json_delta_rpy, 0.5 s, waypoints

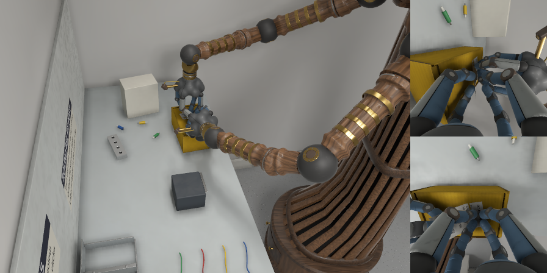R 775 -111 112, 0 0 -100, -42 -91 0, 16, tips 0 -18 179, 17 -1 179, 0 17 179, -18 0 179. L 745 -33 137, 31 -87 -37, 75 -1 66, 31, tips 0 24 179, 24 0 178, -1 -27 180, -24 0 179. Base. Camera 695 1207 1100, 0 -76 -65, -100 -4 5

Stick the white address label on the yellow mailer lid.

{"right": {"position": {"x": -0.8, "y": 0.1, "z": -3.9}, "rotation": {"roll": -0.2, "pitch": 0.2, "yaw": 0.0}, "grip": 0.16, "thumb": {"thumb_x": 0.0, "thumb_y": -10.2, "thumb_z": 2.1}, "index": {"index_x": 9.9, "index_y": 1.2, "index_z": 1.2}, "middle": {"middle_x": 0.0, "middle_y": 4.0, "middle_z": 0.1}, "ring": {"ring_x": -4.4, "ring_y": 0.0, "ring_z": 0.2}}, "left": {"position": {"x": -17.0, "y": 47.6, "z": 4.6}, "grip": 0.14, "thumb": {"thumb_x": 0.0, "thumb_y": 0.1, "thumb_z": 0.0}, "index": {"index_x": -0.2, "index_y": 0.0, "index_z": 0.0}, "middle": {"middle_x": 1.0, "middle_y": 5.0, "middle_z": -2.0}, "ring": {"ring_x": -0.4, "ring_y": 0.0, "ring_z": 0.2}}, "base": {"forward": 0.2, "left": 0.0, "turn_left": 0.0}}
